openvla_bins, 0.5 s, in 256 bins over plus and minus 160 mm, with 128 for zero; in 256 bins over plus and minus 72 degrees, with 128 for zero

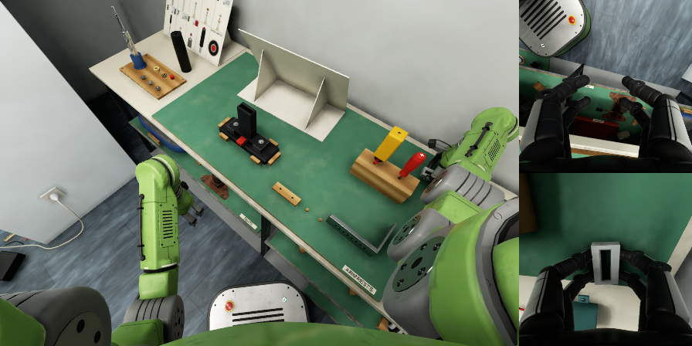R 596 9 829, -1 50 86, 54 -73 43, 31, tips 18 -23 145, 18 24 146, -18 24 146, -18 -23 146. L -235 129 778, 0 50 86, -89 -40 23, 46, tips 18 31 147, 18 -31 147, -18 -31 147, -18 31 146. Base. Camera 749, 0 -50 -86

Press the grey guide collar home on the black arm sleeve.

121 91 76 128 129 128 33 128 128 128 128 128 128 128 128 128 128 128 128 128 128 128 128 128 128 93 128 128 128 128 128 128 128 128 128 128 128 128 128 128 128
